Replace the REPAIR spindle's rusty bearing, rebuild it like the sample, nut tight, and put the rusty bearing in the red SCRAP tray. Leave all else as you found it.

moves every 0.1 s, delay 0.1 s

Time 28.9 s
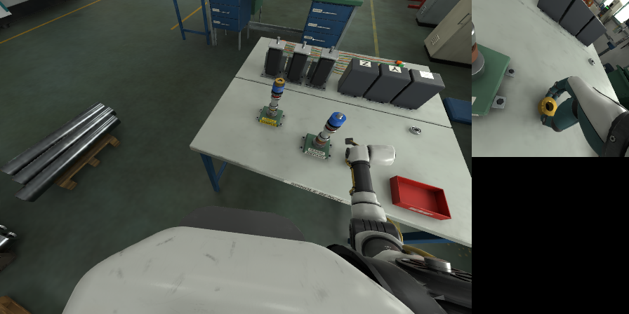C560 R642671344499600500566501575036t515521624i524572625m506573625r490543556l478542551e587616255

R499498499t500497500i501503500m500503500r500499500
Rt500495500i500505500m500505500
Rt500488500i500512500m500512500r500499504l501498502
Rt500490500i500510500m500509500l500499503
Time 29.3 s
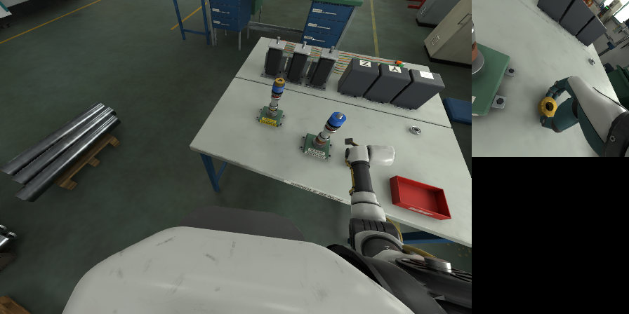C560 R642671344500600500566501575044t515517624i524576625m506577625r490542556l478542551e587616255

Rt500494500i500506500m500505500r500499507l500499504
Rl500499503
Rr500500504l501497504
Rr500500502l501498503
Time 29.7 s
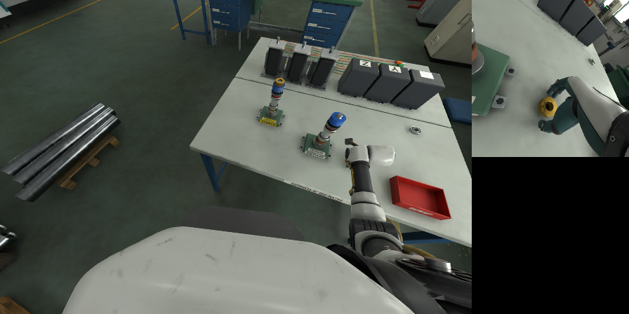C560 R642671344500600500566501575060t515509624i524584625m506584625r490540563l478540555e587616255

R499497499r500500502l501500504
R499496499r500500502l500500502
hold
R499497500l500500501
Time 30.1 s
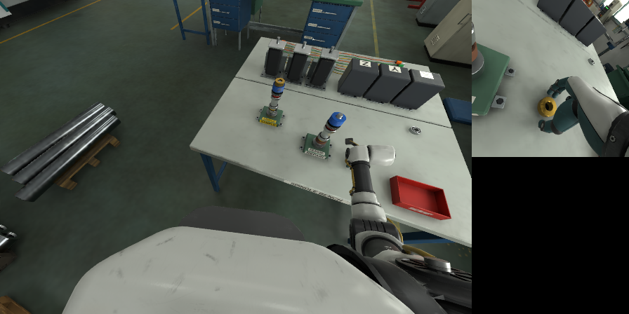C560 R642670344500600500566500575060t515509624i524584625m506584625r490540566l479539559e587616255

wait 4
R500499500
hold
hold
hold
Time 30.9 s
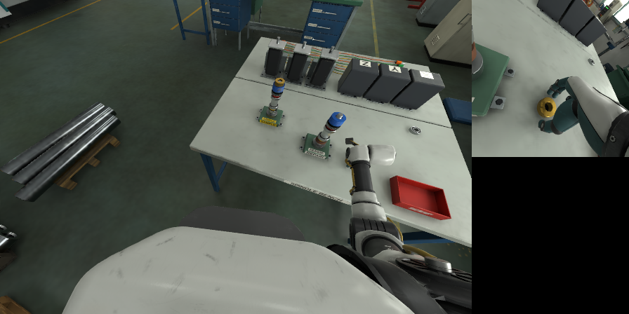C560 R642671344500600500566501575060t515509624i524584625m506584625r490540566l479539560e587616256

R498491499
R498483499
R498469500
R495458502t500495500i500505500m500505500
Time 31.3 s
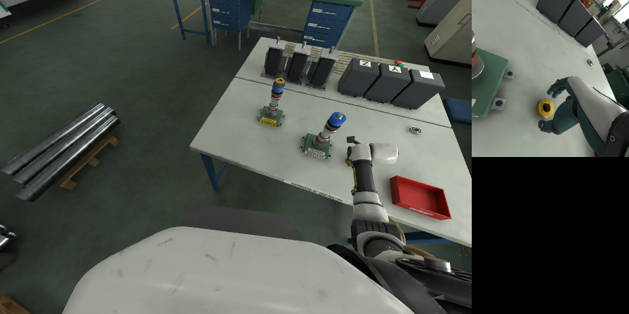C560 R642667344500600500566500575060t515509624i524584625m506584625r490540566l479539560e588616255

R491449505
R487446507
R482445510m500502500
R480446511500500500500
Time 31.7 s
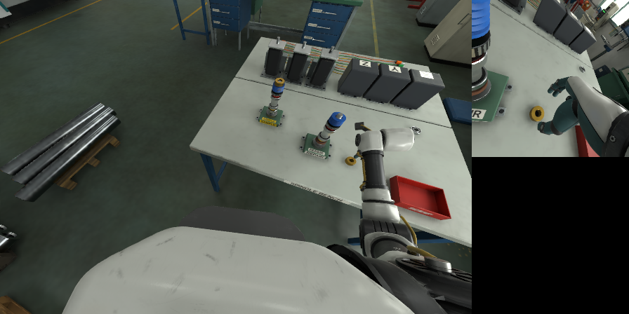C560 R638648347500600500566500575069t515505624i524589625m506589625r490540566l479539560e592613254

R478446513
R478446513
R478447513
R476447513
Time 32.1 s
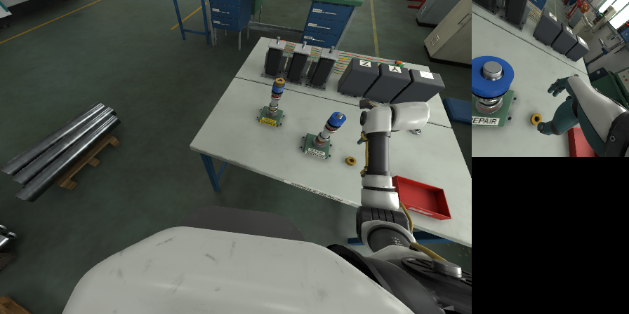C560 R630627352500600500566500575070t515504624i524589625m506589625r490540566l479539560e591611262

R472453516
R467459519
R460470523
R458483525
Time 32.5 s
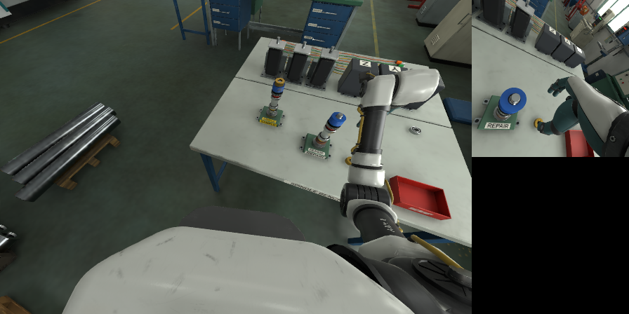C560 R619609359500600500566500575070t515504624i524589625m506589625r490540566l479539560e583608276

R462499522
R472512516
R484524508
R494530502
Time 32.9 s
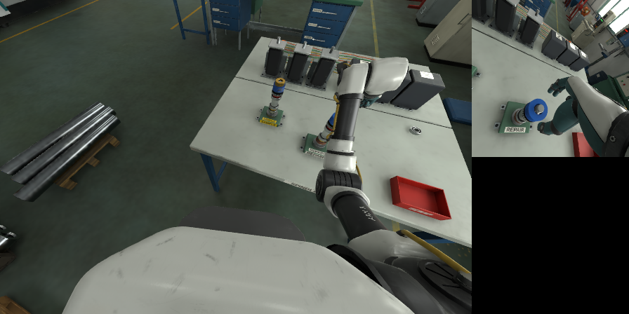C560 R607611367500600500566500575070t515504624i524589625m506589625r490540566l479539560e570607286

R499527499
R499520499
R498510499
hold
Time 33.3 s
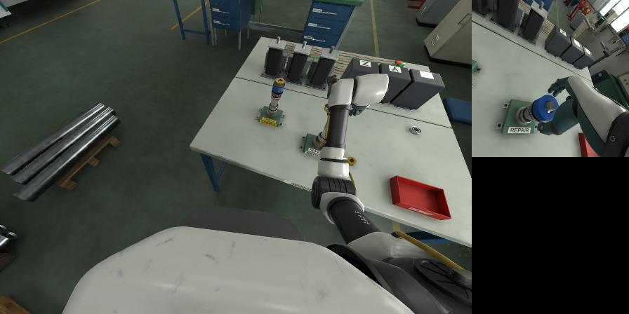C560 R606621367500600500566500575070t515504624i524589625m506589625r490540566l479539560e567611283

hold
Rt500506500i500494500m500494500
Rt500512500i500488500m500488500
Rt500512500i500488500m500488500
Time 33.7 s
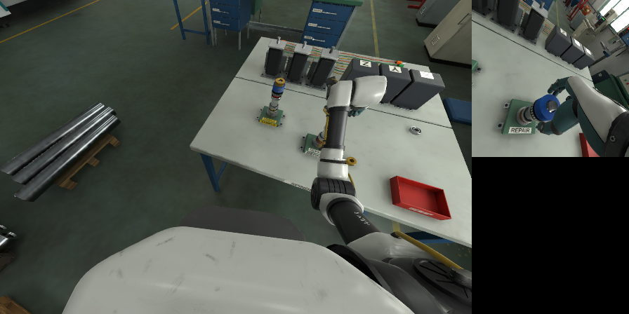C560 R606621367500600500566500575065t515507624i524586625m506587625r490540566l479539560e567612283

Rt500511500i500489500m500489500
Rt500502500i499500500m500501500l500500499
Rt501512498i499496499m500497498r500500498l500500498
Rt502524495i499492498m500492497r500500497l501500497
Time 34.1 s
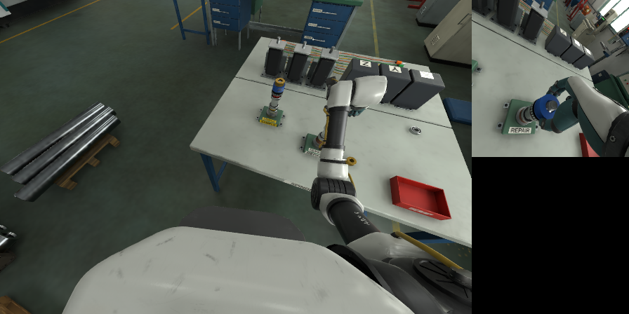C560 R606621367500600500566500575051t515513625i524578626m506579626r490540566l479539560e567611283

Rt502527494i499488498m500488497
Rt502529494i499484498m499485497r500500497l501501497
Rr500500497
Rl500500498
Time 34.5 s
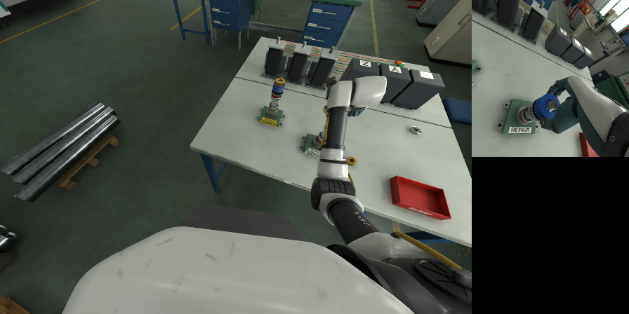C560 R606621367500600500566500575047t515515624i524578625m506578625r490540562l479539556e567612283

Rt503530493r500500497l500500498
hold
Rr500500497l500501498
R499494499
R499488499
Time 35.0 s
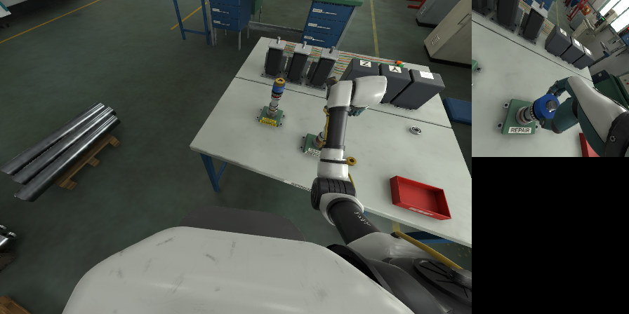C560 R606621367500600500566500575047t515515624i524577625m505577625r491540559l479540553e567612283

R499476499i498485497r499501498l500501498
R499463500
R500457496
R502461490t502530493r500502499l500501499
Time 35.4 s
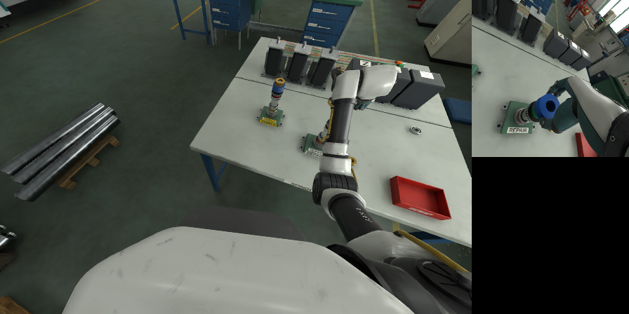C560 R606612367500600500566500575047t515515624i524577625m505577625r490541556l478541551e567609285

R506475477
R511492464
R515510455
R516524453
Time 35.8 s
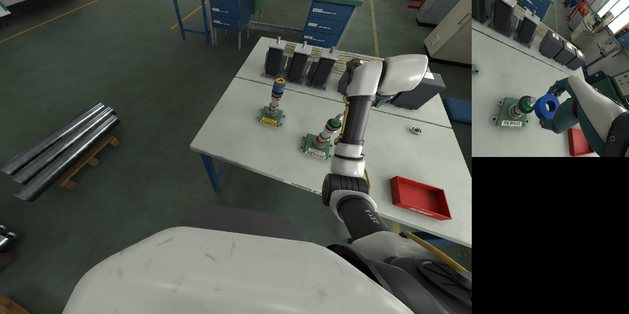C560 R609605357500600500566500575047t515515624i524577625m505577625r490543556l478542551e574608283

R514535458
R511543464
R508547471
R507550474
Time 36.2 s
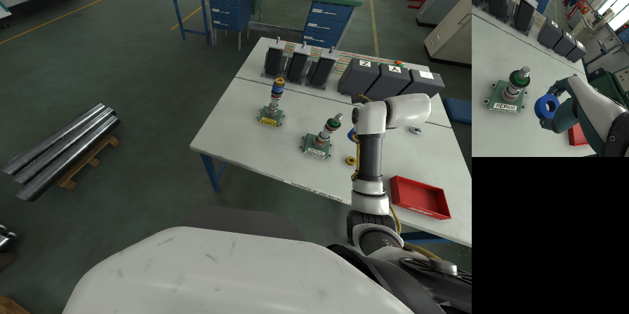C560 R615620342500600500566500575047t514515624i524577625m505577625r490543556l478542551e586615260

R507551476
R507551476
R507551478
R506551481
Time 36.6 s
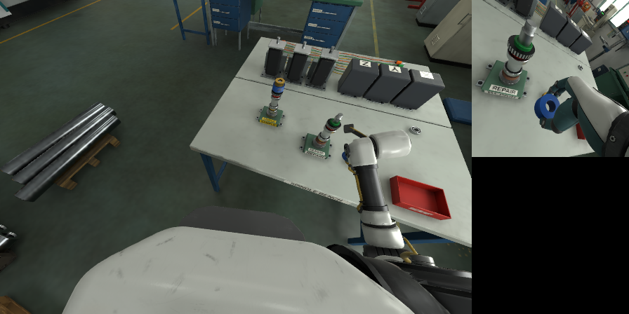C560 R618641332500600500566500575047t514515624i524577625m505577625r490543556l478542551e591617239

R504550486
R502547491
R500540496
R499530499
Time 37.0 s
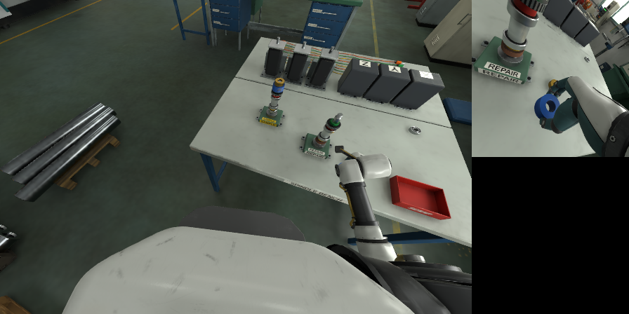C560 R620661327499600500566500575047t514515624i524577625m505577625r490543556l478542551e588620230

R499520500
R499514500
R500508500t501515498i499492499m501493499
Rt501500500i500499500m500499500
